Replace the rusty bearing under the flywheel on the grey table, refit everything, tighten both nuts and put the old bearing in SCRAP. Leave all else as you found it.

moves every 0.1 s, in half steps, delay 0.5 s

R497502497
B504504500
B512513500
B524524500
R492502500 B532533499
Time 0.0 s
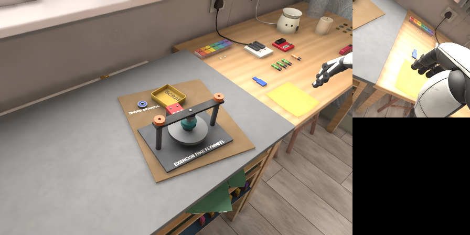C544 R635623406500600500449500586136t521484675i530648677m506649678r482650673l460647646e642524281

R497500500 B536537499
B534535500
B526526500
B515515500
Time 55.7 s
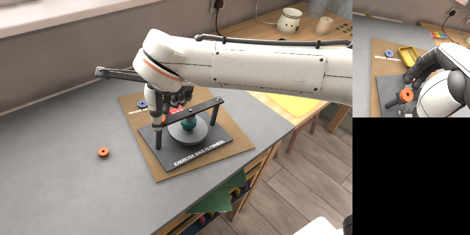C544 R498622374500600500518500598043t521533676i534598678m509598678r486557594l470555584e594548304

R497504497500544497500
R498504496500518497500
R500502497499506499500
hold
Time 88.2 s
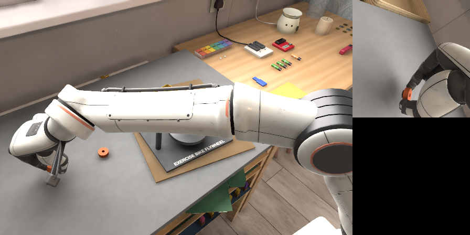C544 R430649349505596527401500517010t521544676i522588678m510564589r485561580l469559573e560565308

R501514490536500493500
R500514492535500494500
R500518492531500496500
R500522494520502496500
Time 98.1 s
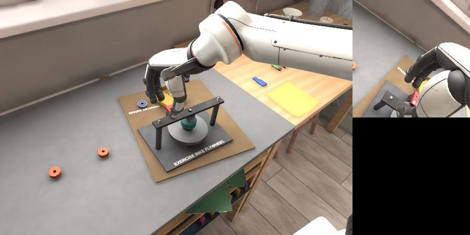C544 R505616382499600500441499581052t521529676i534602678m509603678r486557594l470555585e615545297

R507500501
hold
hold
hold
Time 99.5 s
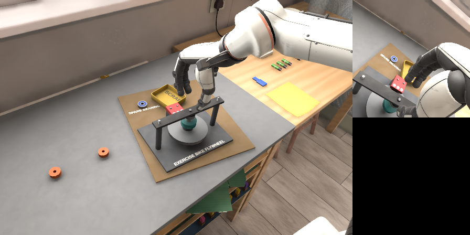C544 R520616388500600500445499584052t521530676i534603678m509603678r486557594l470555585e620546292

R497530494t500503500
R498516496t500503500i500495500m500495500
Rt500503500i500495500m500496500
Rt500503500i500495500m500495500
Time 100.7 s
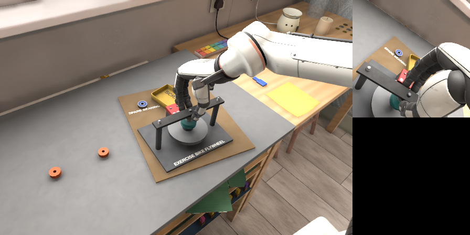C544 R519627388500600500446500584026t521541676i534588678m509588678r486557594l470555585e619545294

Rt502523493i498487496r500500496l501501496
R498502496500498500500t502524493i498487496m499487495r500500496l501501496
Rr500500496l501501496
R500500494500500500500r500501496
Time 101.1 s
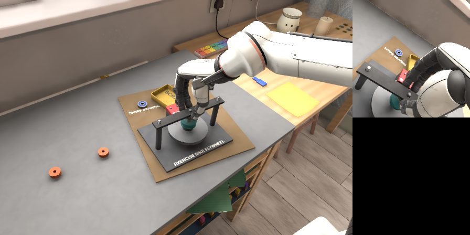C544 R519627388500600500446500584022t521543676i534587678m509587678r486557593l470556584e619545294

Rr500501496l500501497
hold
R498502496m499487494r499501496l500501497
hold
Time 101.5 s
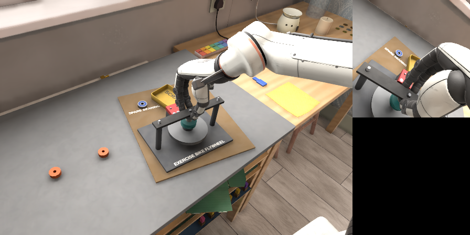C544 R519627388500600500445500584021t521544676i534585678m509586678r486557587l470557579e618545294

R498500496r499501497l500501497
R500486494
R500470494r500502498l500501498
R495448493
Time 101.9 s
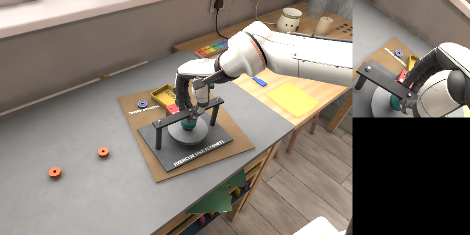C544 R519627388500600500445500584021t521544676i534586678m509586678r486558583l470558575e619545294

R487438491
R465452485
R441480476
R418502466
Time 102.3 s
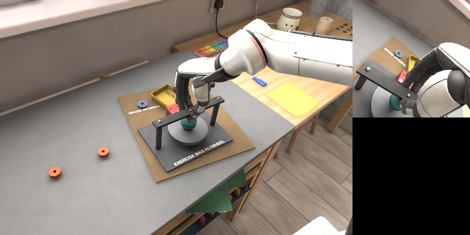C544 R519624388500600500445500584021t521544676i534586678m509586678r486559580l469559572e619546293

R400510458
R396516457
R405518459
R419520464
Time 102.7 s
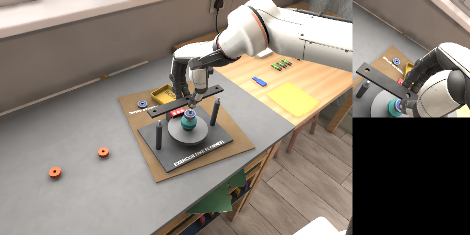C544 R512614385500600500446500584021t521544676i534585678m509586678r486560579l469559572e617545295

R431524469
R428536469
R416546464
R408552462
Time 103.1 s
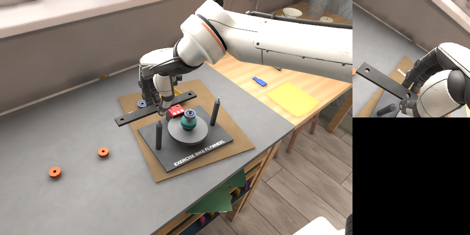C544 R491617377501600500446501584021t521544676i534585678m509586678r486560579l469559572e605546302

R406554461
R408554462
R409554463
R418556466
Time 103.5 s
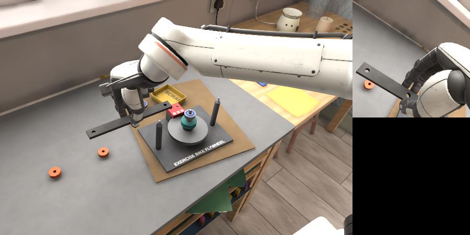C544 R475624371501600500446501584021t521544676i534585678m509586678r486560579l469559572e592548306

R429562471
R458564481
R484560491
R497542497
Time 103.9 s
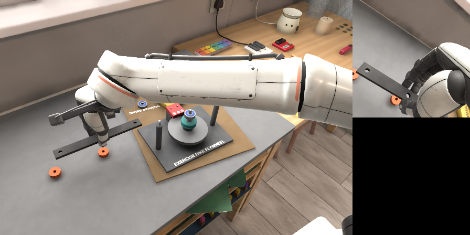C544 R454636363501600500446501584021t521544676i534585678m509586678r486560579l469559572e575555308

R499526499
R501510499
hold
hold
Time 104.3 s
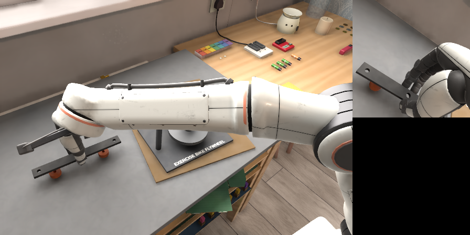C544 R444649359501600500445501584021t521544676i534585678m509586678r486560579l469559572e564561309

R500504497t502518494i498491497m500491496r499501500
R500500497t501506499i499497499m500497499r500501500
Rt500499500i500501500m500501500r500499500
R501500499500498500500t500499500r500499500
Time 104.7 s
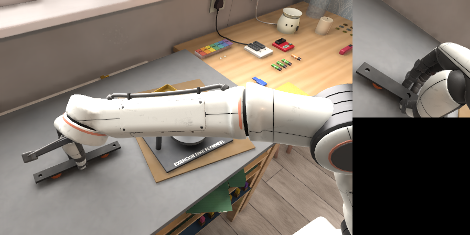C544 R444652359500600500445500584021t521543676i534585678m509585678r486560579l469559572e564561309

Rt500499500i500502500m500502500
R500500497500498500500t500499500i500502500m500502500
R498488496t500495500i500507500m500508500r500500502l500499502
R501474499t500490500i500512500m500512500r500497504l501496504
R510452501501502499500t500486500i500516500m500516500r500498508l500499506
R523438507t500490500i500512500r500499506l501497506
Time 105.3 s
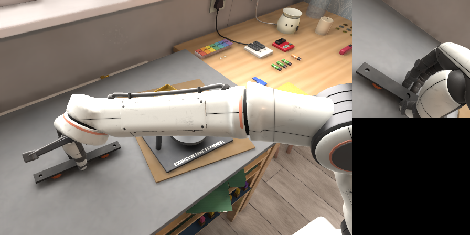C544 R445651359500600500445500583025t521541677i534587678m509587678r486559580l469559572e565561309

R547434516500498500500t500496500r500500504l501499508
R570444524499496499500r500500503
R584446530500494500500r500500503l500501504
R585448531500494500500r500500503l500500502
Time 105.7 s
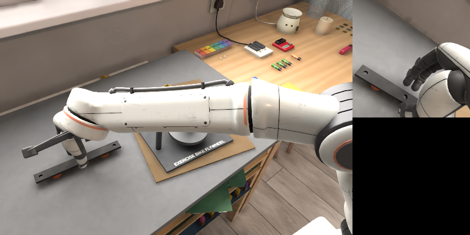C544 R445646359500600500445500583046t521532677i534599678m509599678r486557584l469556576e566560308

R588450531500494497500r500500503
R586452530500494497500r500500503
R588456531500494497500
R591464534500494497500
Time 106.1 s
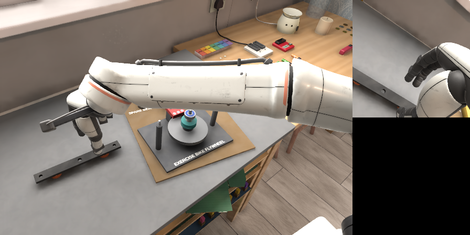C544 R459632365499600500442500582057t521527677i534605678m509606678r486557590l470555583e580553308

R595476535500494497500
R596486534501494499500
R598494535501494499500
R598498535500494497500
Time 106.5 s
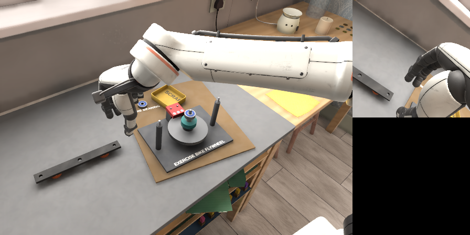C544 R478621372499600500439500579057t521527677i534605678m509606678r486557593l469555585e597547305

R592502532500496497500
R581502527501496499500
R559500521
R536500511500498497500
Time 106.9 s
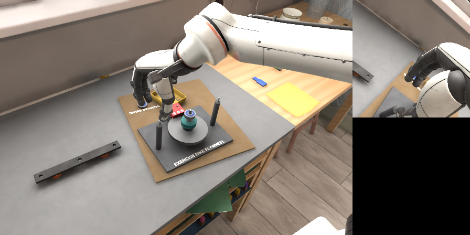C544 R499617380499600500435499576057t521527677i534605678m509606678r486557593l469555585e612545299

R514502502
hold
hold
hold
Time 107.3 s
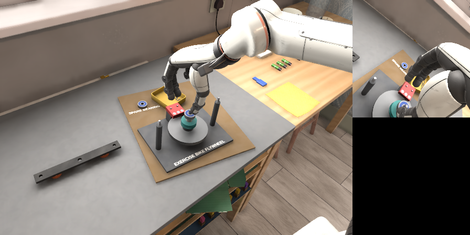C544 R517617387499600500432499573057t521527677i534605678m509606678r486557593l469555585e619546293

R500512497t500506500i500494500m500494500
R500528497
R500548497i500494500m500494500
R500558497t500504500i500494500m500494500
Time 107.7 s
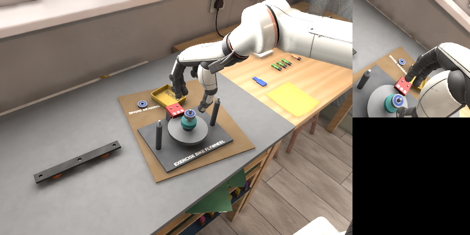C544 R519617388500600500432500573057t521527677i534605678m509606678r486557593l469555585e619546292

R500550497t500504500i500494500m500494500
R498532496t500504500i500494500m500494500
R498516496t500505500i500494500m500494500
Rt500505500i500494500m500494500
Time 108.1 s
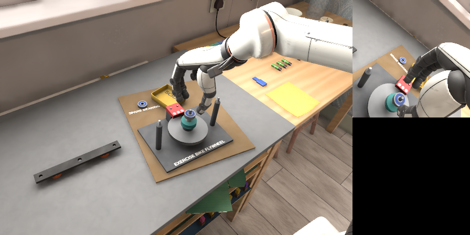C544 R519622388500600500432500573046t521533677i534600678m509600678r486557593l469555585e619546293

Rt500505500i500494500m500494500
Rt500505500i500494500m500494500
Rt500501500i500497500m500498500
Rt501515496i499493498m499494497r500500499l501501499
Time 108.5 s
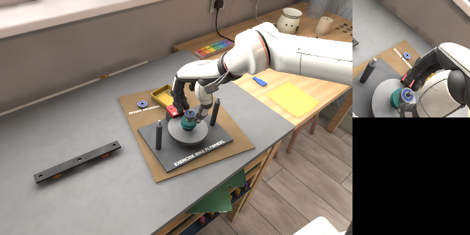C544 R520630388500600500432501573034t521537677i534592678m509592678r486557593l469555585e618545294

Rt503530490i497487495m499487494r500500496l501501496
Rt504541484i496482492m499482491
Rt504538485i497481492r500500496l501501496
Rt504539485i497479492m499481491r500500496l501501496
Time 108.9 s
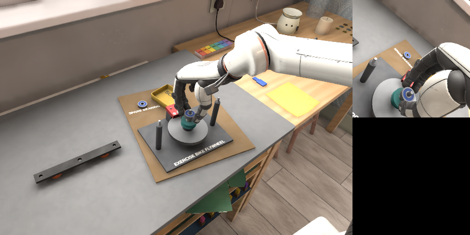C544 R520630388500600500432500573026t521540677i534587679m509587679r486557593l469555585e618545294

Rr500500496
Ri496480493r500501496l500501497
Rt503539485r500501496l500501497
hold
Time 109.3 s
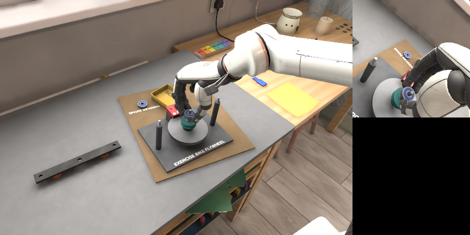C544 R520630388500600500432500573022t522543676i534587678m509586678r486557589l470556581e618545294

R498498496r499501496l500501497
R498490496
R498478496
R498464496r500502498l500501498
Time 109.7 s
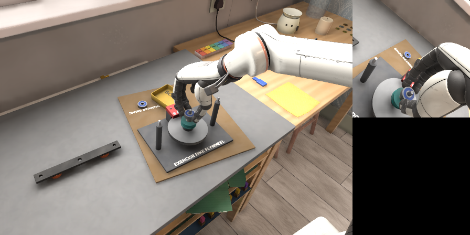C544 R520630388500600500432500573021t522543676i534586678m508586678r486558584l470558576e618545294

R497456497
R493440496
R485440489
R458462478500502500500
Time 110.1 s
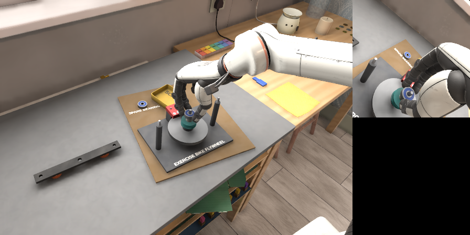C544 R520629388500600499432501573021t521543676i534586678m508586678r486558581l469559573e618546293

R432494468499504499500
R412510460500506497500
R400512455500506500500
R396514454500506500500
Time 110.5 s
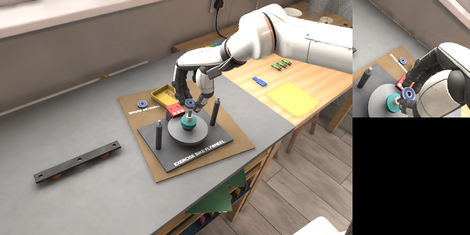C544 R518617388500600500432500573021t521543676i534586678m508586678r486560579l469560572e619545293

R396520454500506500500
R397528455500506503500
R400534455500506503500
R405540456
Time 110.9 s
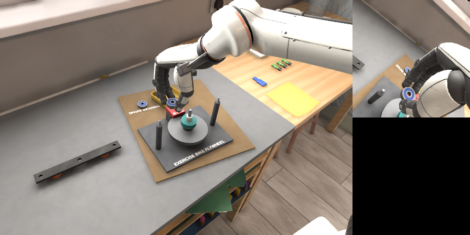C544 R501616380501600500435501576021t521543676i534586678m508586678r486560579l469560572e612545299

R403544455500504503500
R403544458500506503500
R403544458500506503500
R403544458500506500500
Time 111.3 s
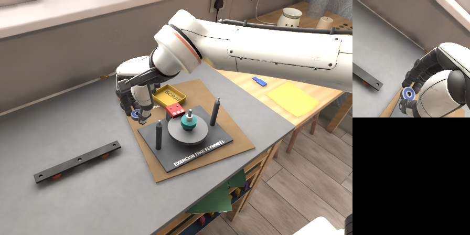C544 R478621371501600500439501579021t521543676i534586678m508586678r486560579l469560572e597547305

R407544459501506501500
R415550463500504503500
R431554469500504503500
R460558482
